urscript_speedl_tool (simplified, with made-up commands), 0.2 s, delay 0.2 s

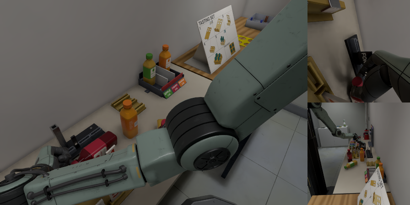R -243 556 302, 44 75 49, -81 9 58, 11, tips 20 35 148, 21 79 150, 8 52 81, -14 49 72. Base. Camera 606, 1 68 74, 100 -2 0

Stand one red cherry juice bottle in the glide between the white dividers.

speedl(in_tool([-0.071, -0.009, -0.067, -0.05, 0.47, -0.04]), a=5)
rq_move(255)
set_thumb([0.000, 0.000, 0.000])
set_index([0.000, 0.000, 0.000])
set_middle([0.000, 0.005, -0.006])
set_ring([0.000, 0.003, -0.008])
set_base([0.000, 0.000, 0.00])
